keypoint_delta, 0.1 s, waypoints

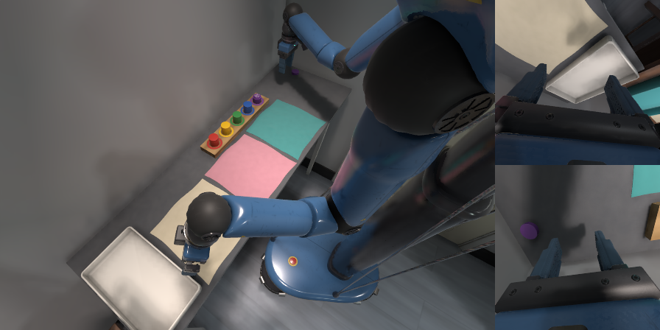R 171 653 994, 0 100 0, -57 0 -82, 55. L -140 590 155, -33 95 0, -2 0 -100, 94. Base. Camera 748, -1 83 56, 100 1 0

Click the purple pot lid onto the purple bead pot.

R528499536498500497503500505 L500500501 B500500500
